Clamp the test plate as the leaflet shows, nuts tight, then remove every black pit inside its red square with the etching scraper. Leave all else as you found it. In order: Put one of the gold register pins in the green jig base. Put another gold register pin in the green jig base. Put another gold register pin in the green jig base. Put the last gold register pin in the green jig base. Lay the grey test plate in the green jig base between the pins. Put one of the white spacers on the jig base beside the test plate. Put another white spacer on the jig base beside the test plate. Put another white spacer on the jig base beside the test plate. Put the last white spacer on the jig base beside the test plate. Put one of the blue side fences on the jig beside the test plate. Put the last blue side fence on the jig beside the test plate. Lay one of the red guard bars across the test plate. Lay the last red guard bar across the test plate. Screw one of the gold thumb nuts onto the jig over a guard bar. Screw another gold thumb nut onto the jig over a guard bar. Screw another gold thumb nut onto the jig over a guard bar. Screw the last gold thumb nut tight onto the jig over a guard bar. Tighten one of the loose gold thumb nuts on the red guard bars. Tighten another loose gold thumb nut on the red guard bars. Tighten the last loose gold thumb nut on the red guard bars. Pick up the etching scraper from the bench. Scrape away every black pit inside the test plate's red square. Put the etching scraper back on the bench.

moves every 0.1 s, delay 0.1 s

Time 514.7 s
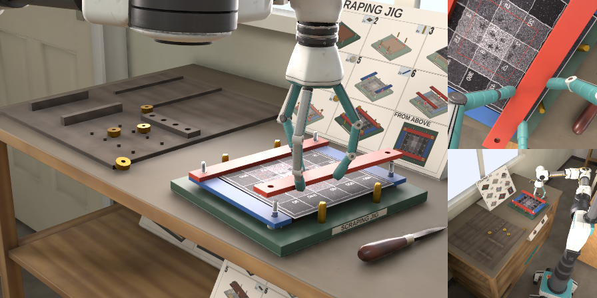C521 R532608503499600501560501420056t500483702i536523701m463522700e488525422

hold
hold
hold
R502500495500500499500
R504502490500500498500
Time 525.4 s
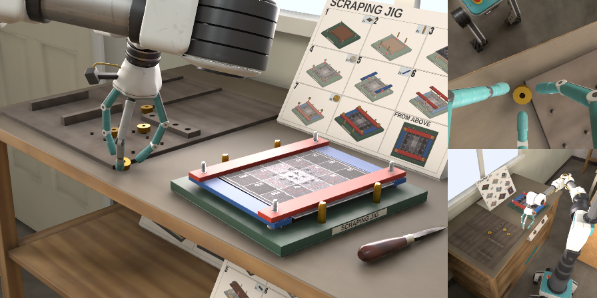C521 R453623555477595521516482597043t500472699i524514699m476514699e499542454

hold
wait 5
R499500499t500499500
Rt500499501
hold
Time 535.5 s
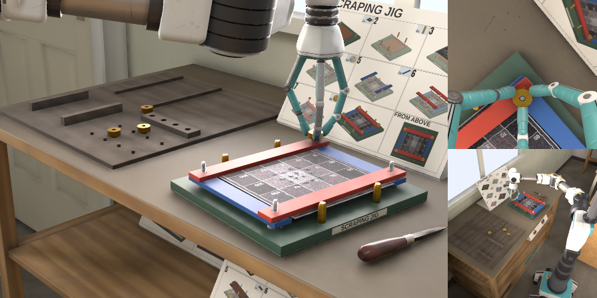C521 R542613563500600500569500428021t500483699i516508699m486509699e500542479

R497499500499553500500
R498499499500530500500m519482491
hold
hold
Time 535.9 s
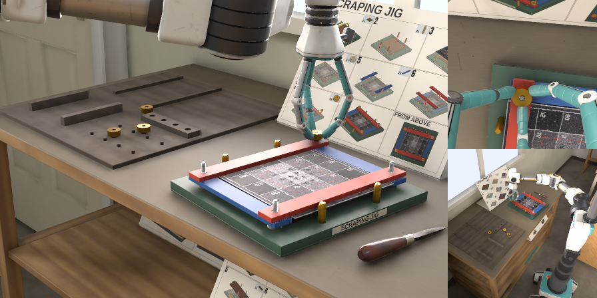C521 R542613563499600500520500402021t500483699i516507699m486508699e500542480

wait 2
Rt500510497i490494496m509491496
R498499500500496500500t500499500i500500501m500500501
R497499500500477500500i501500500m499500500
R497499500500453500500t500499500i501501500m499501500
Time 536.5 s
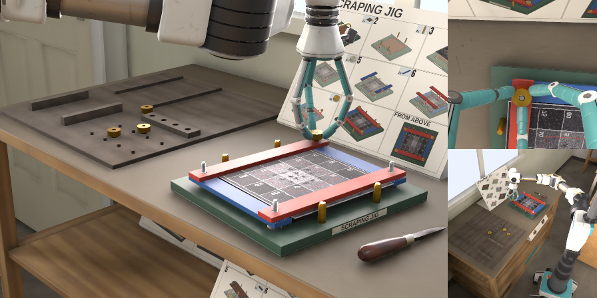C521 R542612562499600500521500402023t500481700i517508699m485509700e500542480

R498499501500434500500t500499499i501501499m498501499
R498499501500426500500t500498500i501500500m497502500e500498503
R498498501500424500500t500497500i503501500m497502500
R498498500501423500500i502501500
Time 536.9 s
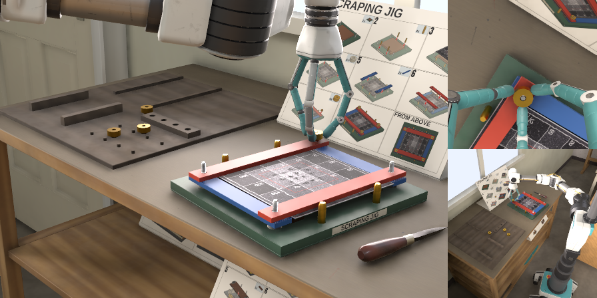C521 R541613563499600499578500437028t500479699i519510699m483510699e500542480

R499498500501423500500e501496502
R499499500501423500500m498501500
R499498500500423500500i500501500
R498498500500423500500
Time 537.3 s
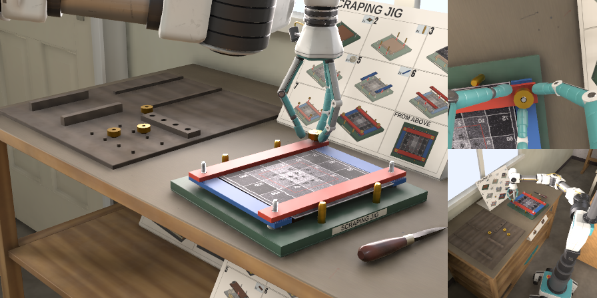C521 R541613563500600500598500518033t500477699i520510699m481511699e501540480

R498498500500423500500e500497502
R498498500500423500500
R499498500500423500500
R498499499500423500500
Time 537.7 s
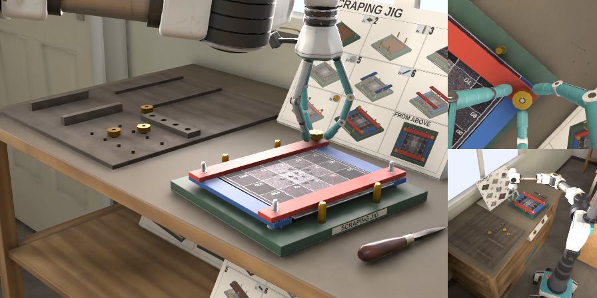C521 R541613563500600500551500586033t500477699i520511699m480512699e501539480

R498499499500423500500e501497502
R498499499500423500500
R499498500500423500500
R499498500500423500500
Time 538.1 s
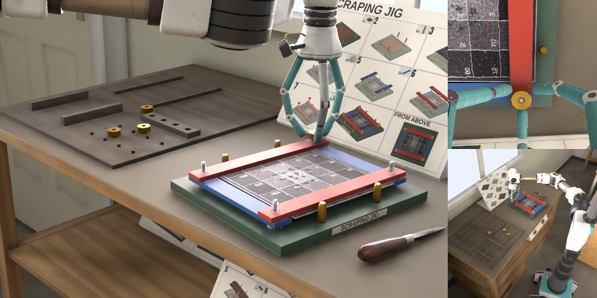C521 R541613563500600500468500595033t500477699i520511699m480512699e501539480

R499498500500423500500
R498498500500423500500e500497502
R498498499500423500500
R498498499500423500500
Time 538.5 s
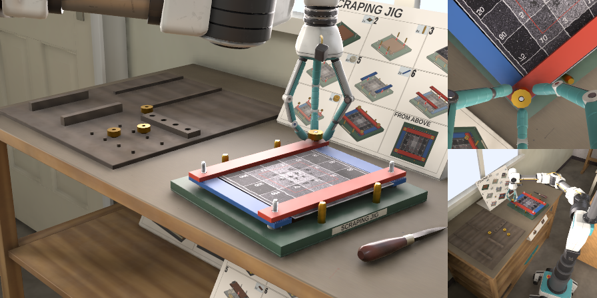C521 R541613563500600500408500538033t500477699i520511699m480512699e501538480

R499499499500423500500
R499499500500423500500e500498502
R499499500500423500500
R498498500500427500500
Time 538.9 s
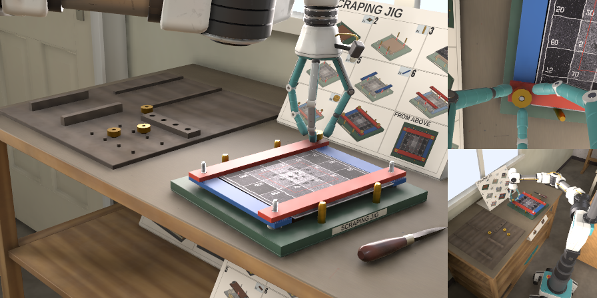C521 R541613563500600500411500455033t500477699i520511699m480512699e501537480

R498498499500446500500
R498498499
hold
hold
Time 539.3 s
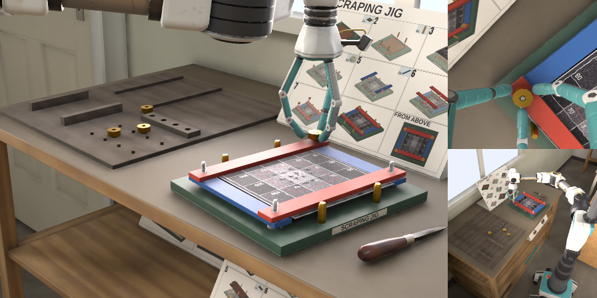C521 R541613563500600499449500414033t500477699i520511699m480512699e501537480

hold
hold
Rt500505500i496498500m504498500
hold
Rt500505500i496498500m504498500
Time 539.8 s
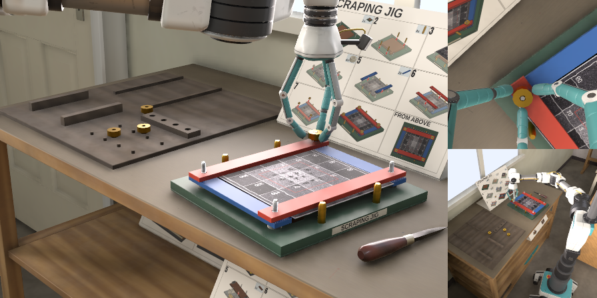C521 R541613563500600499450500414027t500481700i518510699m483510699e501537480

R498498500500504500500t500505500i500501500m504498500
R498498500500523500500t500500499m504498500
R498499499500546500500t500499500m504497500e500500502
R499499499500565500500t500506498i493496498m504496498
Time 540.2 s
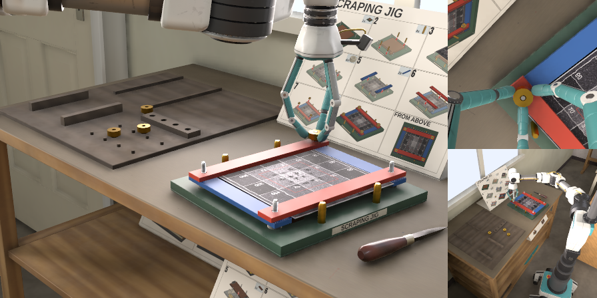C521 R541613563500600499434499425025t500481699i518511699m486509700e501537480

R499498499500574500500t500512497i488493496m509493496
R499498499500576500500t500514496i486491495m511493495
R499498499500577500500i488492496
R498498499500577500500t500514495i487491495m512493495e500502502
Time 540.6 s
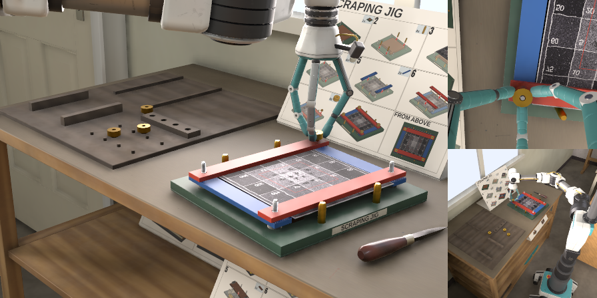C521 R542613563500600500400500498021t500482699i515510699m486507699e501538480

R498498499499577500500t500515495i486490494m514492494
R497498499499577500500i485489494m515492494
R497498499499577500500
R497498499500577500500e500502503
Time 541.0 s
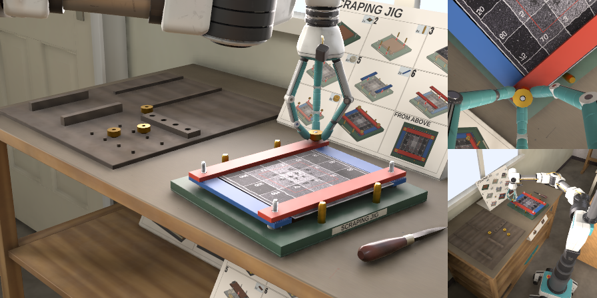C521 R542613563500600500433500574021t500483699i515510699m486507699e501539480

R496498499500577500500
R496497499500577500500
R496498500500577500500
R496497500500577500500i486488495m516491494e500502503
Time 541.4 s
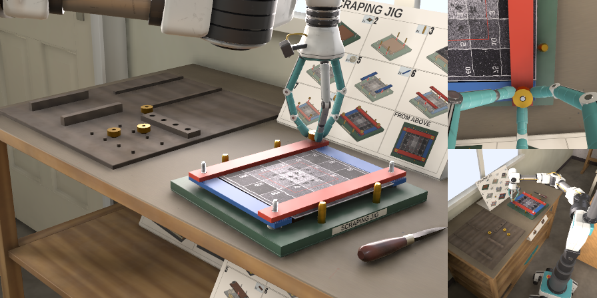C521 R542613563500600500512500599021t500483699i515510699m486508699e501539480

R496497501500577500500
R496497501500577500500
R496498501500577500500i486487494
R496498501500577500500
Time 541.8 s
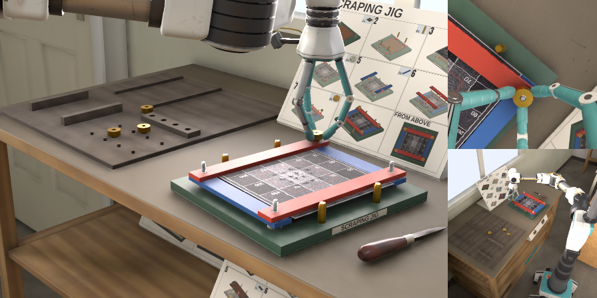C521 R542613562500600500583500556021t500483699i516510699m487508699e501540479

R497497502500577500500e499503503
R497497502500577500500
R497497502500577500500
R498497502500577499500
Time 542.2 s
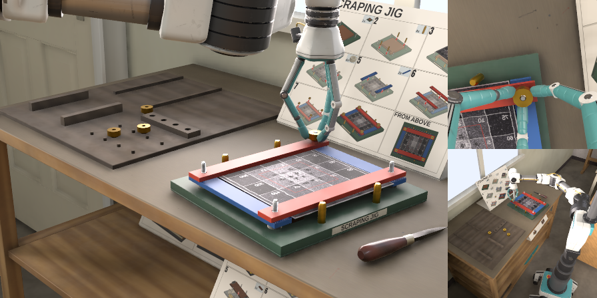C521 R542613562499600500596500474021t500483699i516510699m487508699e501541480

R498497502500577499500e499504503
R498497502500577499500
R499497502500573500500
R499497501500553500500
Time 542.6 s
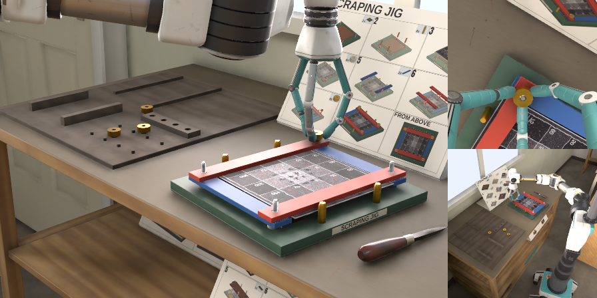C521 R541613563500600499544500410021t500483699i516510699m487508699e500542480

R499497501500530500500
hold
hold
Rt500514496i485486493
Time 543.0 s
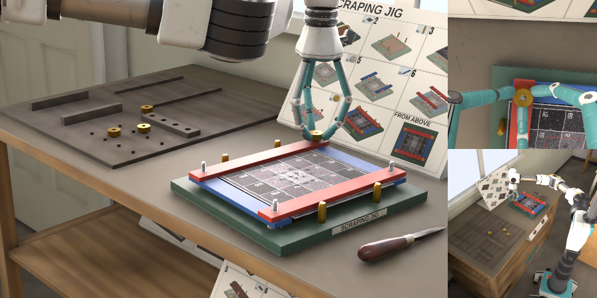C521 R541613563499600499519499402021t500483699i516510699m487508699e500543480

hold
Rt500507498i492493497m507495497
Rt500500499i500501500m500500501
R500497501501487499500t500499500i501501500m499501500e501496501
R500497501501464500500t500499500i501500500m499501500
R500498500501443500500t500498500i502500500m499500499
